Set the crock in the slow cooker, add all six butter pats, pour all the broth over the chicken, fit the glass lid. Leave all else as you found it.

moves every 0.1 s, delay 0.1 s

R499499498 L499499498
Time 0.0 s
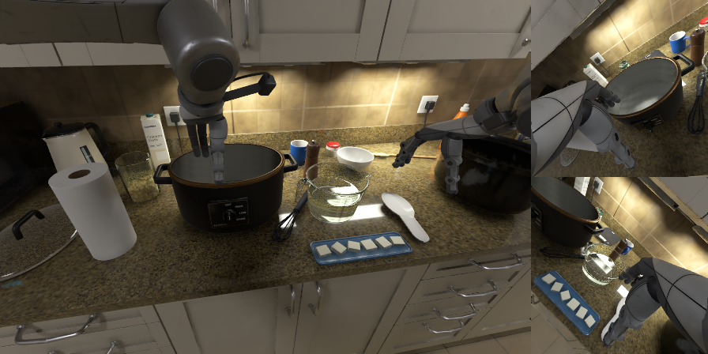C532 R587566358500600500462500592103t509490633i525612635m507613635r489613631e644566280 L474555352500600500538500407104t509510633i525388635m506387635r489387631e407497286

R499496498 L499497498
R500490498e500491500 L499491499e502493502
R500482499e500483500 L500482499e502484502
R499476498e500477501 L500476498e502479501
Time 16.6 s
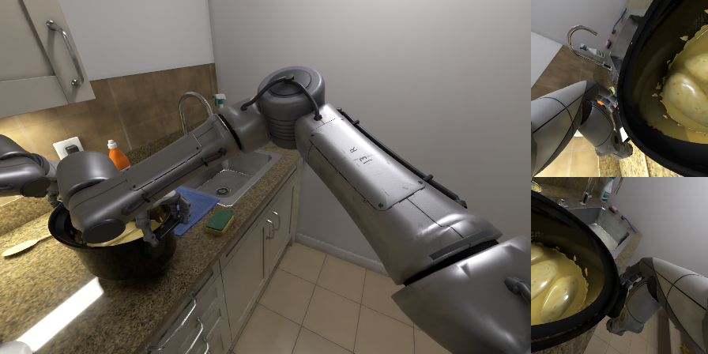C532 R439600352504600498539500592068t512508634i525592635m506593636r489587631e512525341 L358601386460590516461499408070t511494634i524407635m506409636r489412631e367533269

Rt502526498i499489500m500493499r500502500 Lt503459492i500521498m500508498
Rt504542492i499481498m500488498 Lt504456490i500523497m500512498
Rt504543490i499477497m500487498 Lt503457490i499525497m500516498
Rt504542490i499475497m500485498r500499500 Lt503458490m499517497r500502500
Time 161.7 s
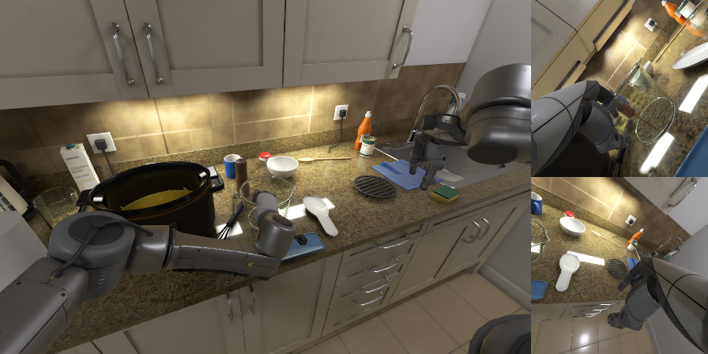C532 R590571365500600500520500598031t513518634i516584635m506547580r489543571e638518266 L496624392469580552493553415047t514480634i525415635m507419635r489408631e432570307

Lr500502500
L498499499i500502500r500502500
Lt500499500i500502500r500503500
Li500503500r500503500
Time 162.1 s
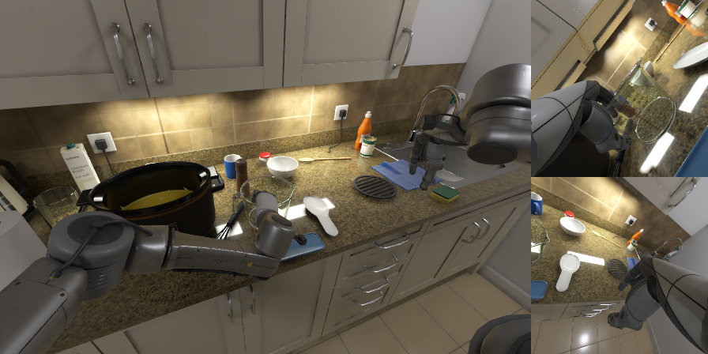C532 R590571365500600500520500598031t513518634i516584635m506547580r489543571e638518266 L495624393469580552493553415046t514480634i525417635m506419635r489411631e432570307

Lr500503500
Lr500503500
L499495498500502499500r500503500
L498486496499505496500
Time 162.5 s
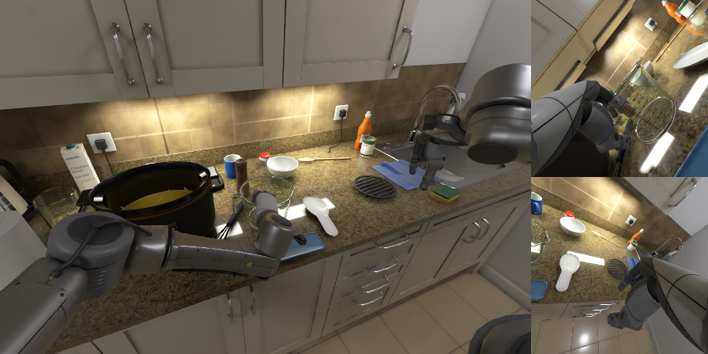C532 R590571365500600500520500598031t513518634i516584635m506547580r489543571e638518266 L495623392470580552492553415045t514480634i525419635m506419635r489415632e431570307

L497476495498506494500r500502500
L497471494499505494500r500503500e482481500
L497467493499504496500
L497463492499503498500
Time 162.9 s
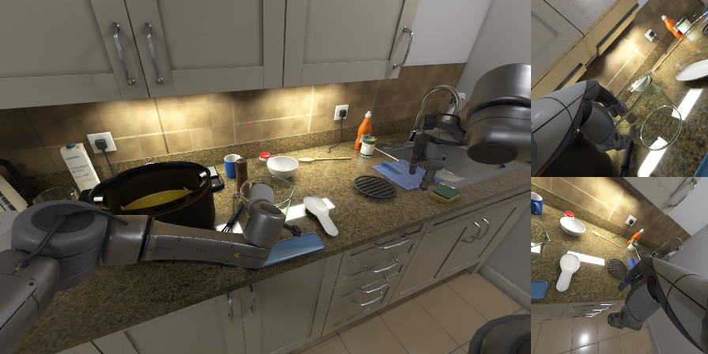C532 R590571365500600500520500598031t513518634i516584635m506547580r489543571e638518266 L495612390481583553490552415045t514480634i525419635m506419635r489418632e422562307

L496460491499502499500t501497500i500502500m500503500r500503500e488473499
L492459488498503500500t501496500i500504500m500504500r500505500
L487457484497505501500i500504500m500504500
L483457480496507501500t501492499i500504500m500501500e472468490
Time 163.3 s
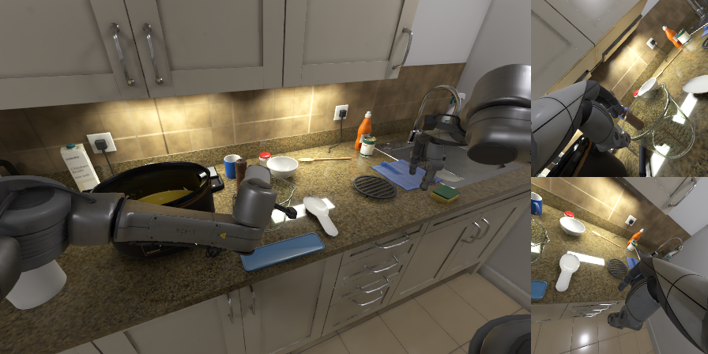C532 R590571365500600500520500598031t513518634i516584635m506547580r489543571e638518266 L492594386484584551485549414038t514476634i525422635m506422635r489422632e413550305

L478459478495508501500t500499500i500500501e466464485
L472464477494509501500t500497499i500501500m500501500e463469481
L467470477494509501500t500503500i500499500e459473476
L461476477494509501500i500500499e456476471
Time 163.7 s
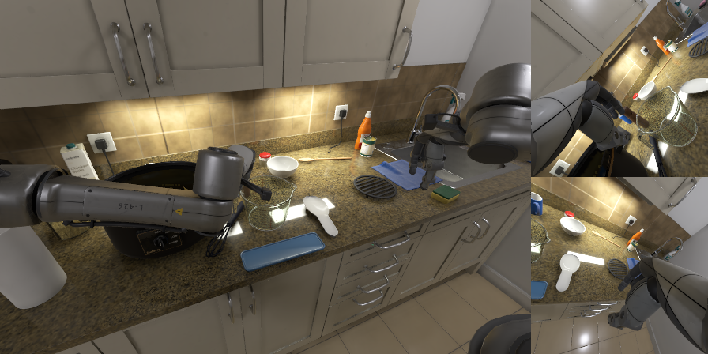C532 R590571365500600500520500598031t513518634i516584635m506547580r489543571e638518266 L481578376489588546473542414033t515473634i525424635m506423635r489423632e396536297

L456481477494509501500i500499500e455479466
L454483478494509501500e456481462
L454486479494509501500e460482460
L453488480494509501500i500501500e464482458
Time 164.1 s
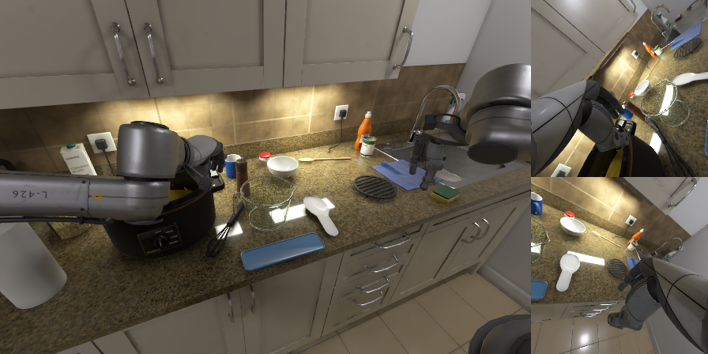C532 R591571365500600500520500598031t513518634i516584635m506547580r489543571e638518266 L462571367493591540460535415036t514475634i525423635m506424635r489423632e377527280

L451491481494509501500e468483456
L450494483494509501500e472483456
L449496483494509501500e478482457
L449496483494509501500e484480459
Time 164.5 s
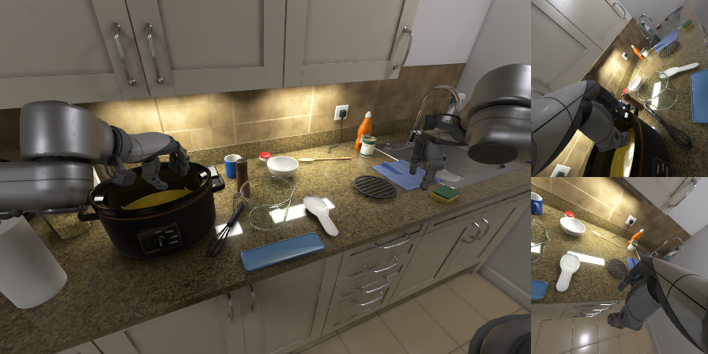C532 R591571365500600500520500598031t513518634i516584635m506547580r489543571e638518266 L440569359497594533448527419035t514475634i525424635m506424635r489423632e364520261

L449496484494509501500e489478461
L450495484494509501500
L450496484494509502500
L450496483494509502500
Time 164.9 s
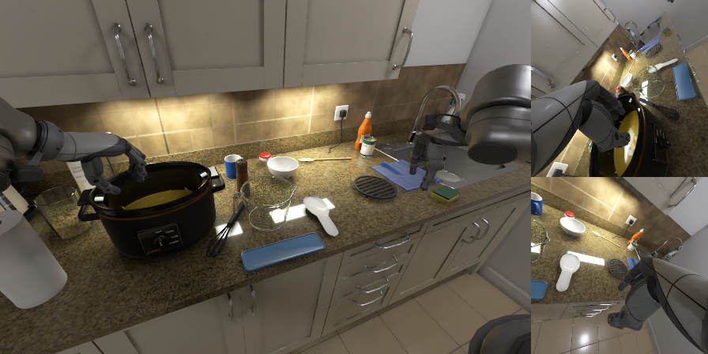C532 R591571365500600500520500598031t513518634i516584635m506547580r489543571e638518266 L418567353500597526436520426035t514475634i525424635m506424635r489423632e360512244

L451497483494509501500
L451497483494509501500
L451497483493509502500
L451497482493510502500e495510495
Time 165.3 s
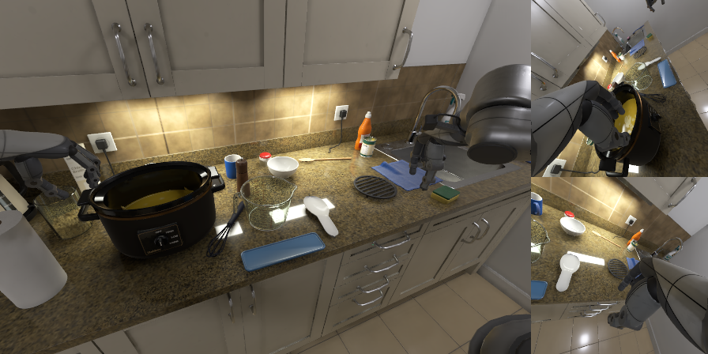C532 R591571365500600500520500598031t513518634i516584635m506547580r489543571e639518266 L397566345501598518426513434035t514475634i525424635m506424635r489423632e355518237

L451497483493510502500e497508498
L451497483493509502500e498507502
L451497483493509502500e499507506
L450498483493510502500e500507510
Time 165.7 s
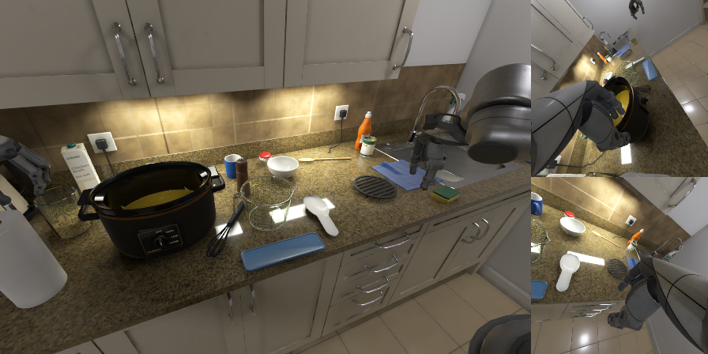C532 R591571365500600500520500598031t513518634i516584635m506547580r489543571e638518266 L375564338501600510417507444035t514475634i525424635m506424635r489423632e354520235

L453498484494509501500e501506514
L457498485494508501500e502506516
L465499487494507502500e503505518
L476500491495505502500e504502515
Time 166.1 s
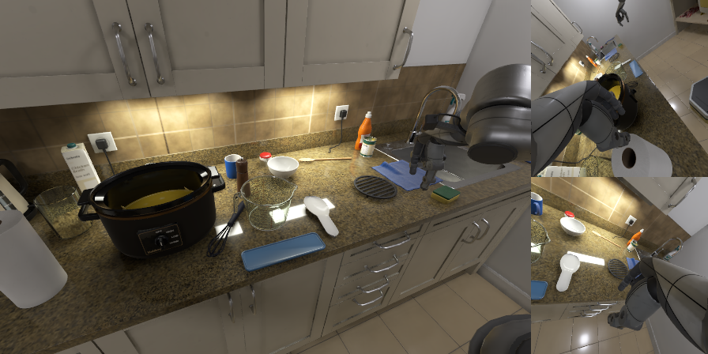C532 R591571365500600500520500598031t513518634i516584635m506547580r489543571e639518266 L356563332502600503411503454035t514475634i525424635m506424635r489423632e354523239

L487500494
L495500497498501501500
hold
hold
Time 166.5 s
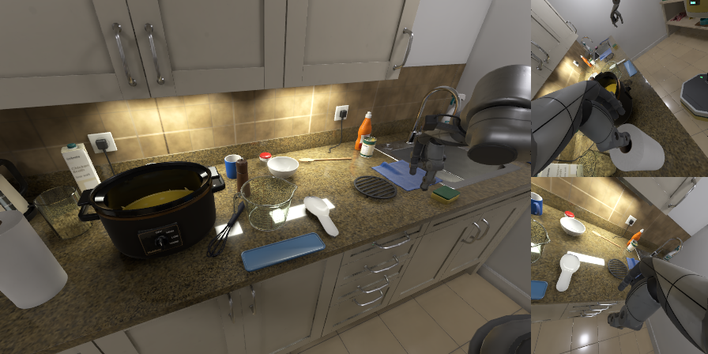C532 R591571365500600500520500598031t513518634i516584635m506547580r489543571e639518266 L353564331501600500410501457035t514475634i525424635m506424635r489423632e355523242

hold
hold
hold
L502500498
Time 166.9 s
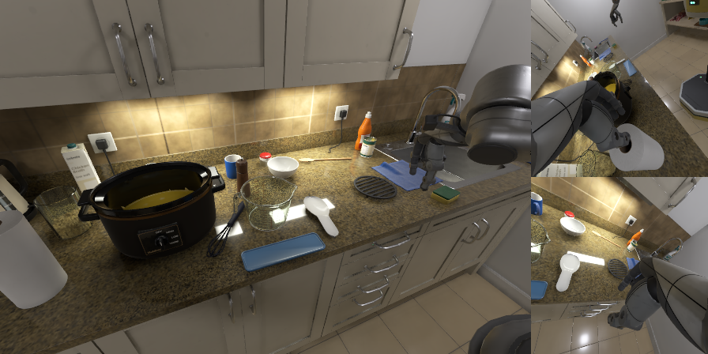C532 R591571365500600500520500598031t513518634i516584635m506547580r489543571e639518266 L353564331500600500410500457035t514475634i525424635m506424635r489423632e355523242

hold
L501499499
hold
hold
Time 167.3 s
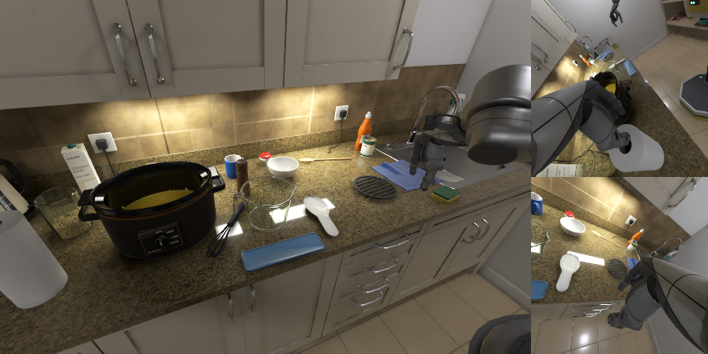C532 R591571365500600500520500598031t513518634i516584635m506547580r489543571e639518266 L353564331500600500410500457035t514475634i525424635m506424635r489423632e355523242

hold
B502506500
B505516500
B509528500
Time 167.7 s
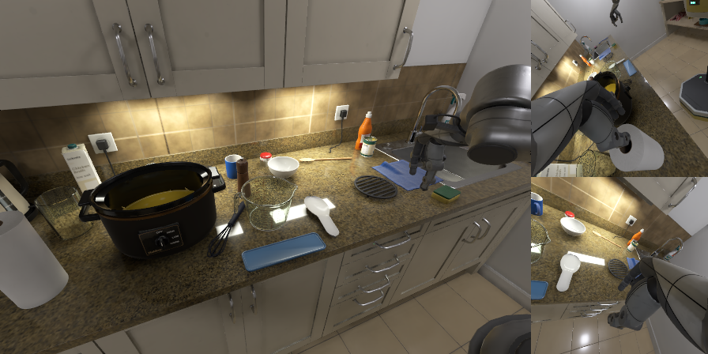C532 R591572365499600500520500598031t513518634i516584635m506547580r489543571e636518266 L353563331500600500410500457035t514475634i525424635m506424635r489423632e353523241

B513539500
B516549500
B517555500
B518558499
